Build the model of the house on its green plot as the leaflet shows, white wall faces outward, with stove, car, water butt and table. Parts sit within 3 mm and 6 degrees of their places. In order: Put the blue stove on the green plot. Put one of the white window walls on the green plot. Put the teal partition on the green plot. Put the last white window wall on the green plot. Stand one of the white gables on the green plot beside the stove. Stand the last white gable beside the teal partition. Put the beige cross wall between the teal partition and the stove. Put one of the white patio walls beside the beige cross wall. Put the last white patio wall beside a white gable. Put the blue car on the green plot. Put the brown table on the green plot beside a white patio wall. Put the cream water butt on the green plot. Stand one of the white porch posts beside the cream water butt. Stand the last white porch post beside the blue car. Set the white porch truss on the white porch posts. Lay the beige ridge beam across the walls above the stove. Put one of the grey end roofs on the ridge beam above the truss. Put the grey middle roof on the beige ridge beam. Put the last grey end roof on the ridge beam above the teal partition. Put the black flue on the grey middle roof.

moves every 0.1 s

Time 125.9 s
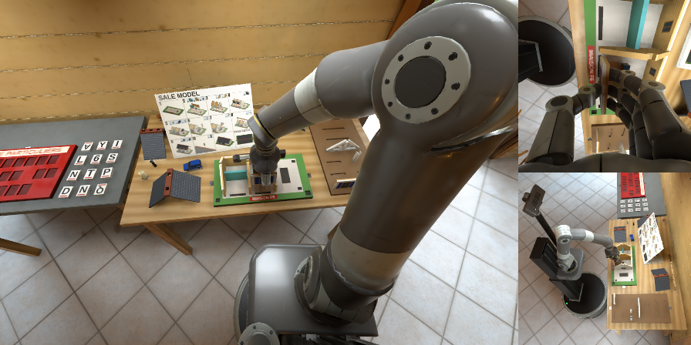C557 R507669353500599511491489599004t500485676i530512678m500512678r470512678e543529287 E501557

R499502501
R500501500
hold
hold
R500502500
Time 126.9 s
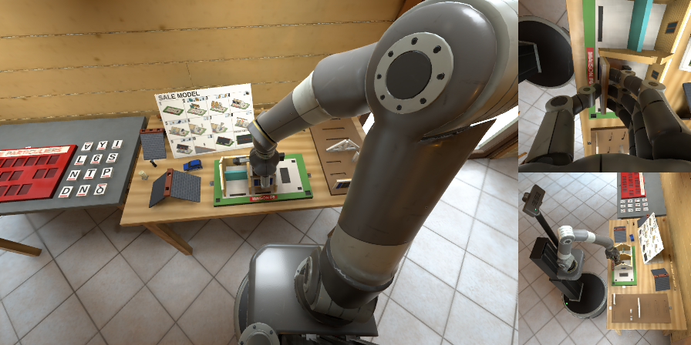C557 R506673353499599511491489599004t500485676i530512678m500511678r470512678e543530290 E501557

R501503499
hold
R500500500
hold
hold
R500506500
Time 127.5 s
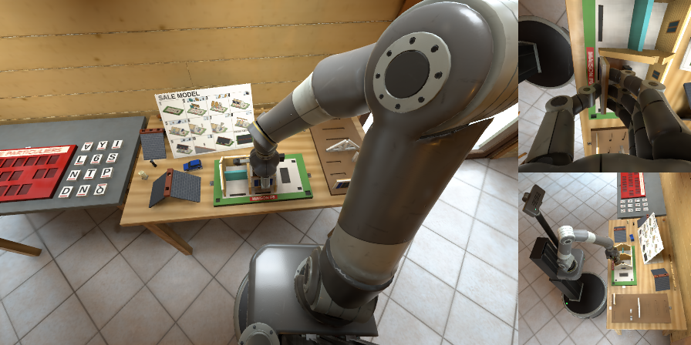C557 R506673353499599511491489599004t500485676i530512678m500511678r470512678e543530291 E501557

R500513500
R499520500
R500524500
R500522499
R500518499
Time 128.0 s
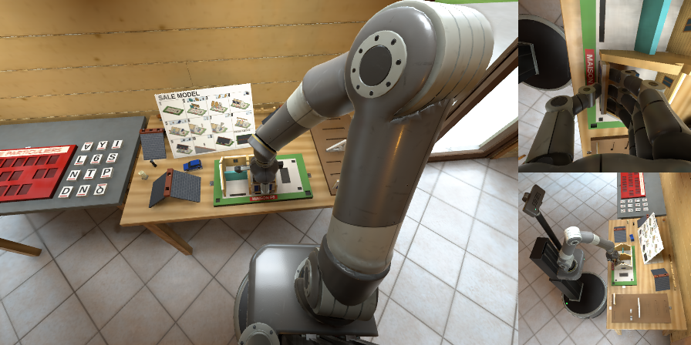C557 R506684353499599511491489599004t500485676i530512678m500511678r470512678e542534301 E501557

R500513500
R500510500
R500507500
R500507500
hold
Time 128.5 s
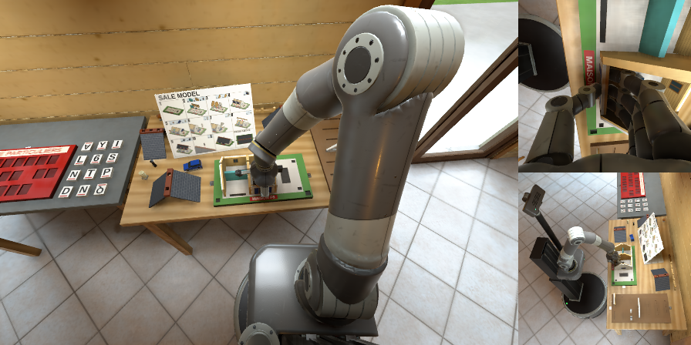C557 R506690353499599511491489599003t500485675i530512678m500511678r470512678e540537305 E501557

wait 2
Rt500519491i500490496m500488495r500489495
Rt500507498i500497499m500496499r500496499
R500499500t500499500i500501500m500501500r500501500
Rt500498500i500502500m500502500r500502500
Rt500497500i500503500m500503500r500503500
